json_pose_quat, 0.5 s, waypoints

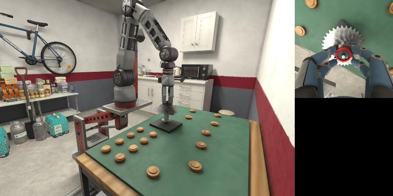R 648 -18 162, 0 0 -100, 57 -82 0, 36, tips 19 -26 146, 18 26 147, -18 26 146, -18 -25 146. Camera 994 -657 359, -59 77 -24, 80 61 1
{"arm": {"position": [0.648, -0.018, 0.162], "rotation": [0.001, -0.955, -0.297, -0.002], "gripper": 0.036, "thumb": [0.019, -0.026, 0.146], "index": [0.018, 0.026, 0.147], "middle": [-0.018, 0.026, 0.146], "ring": [-0.018, -0.025, 0.146]}}

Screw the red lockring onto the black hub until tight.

{"arm": {"position": [0.648, -0.018, 0.161], "gripper": 0.022, "thumb": [0.019, -0.020, 0.146], "index": [0.018, 0.020, 0.147], "middle": [-0.018, 0.019, 0.146], "ring": [-0.018, -0.018, 0.146]}}
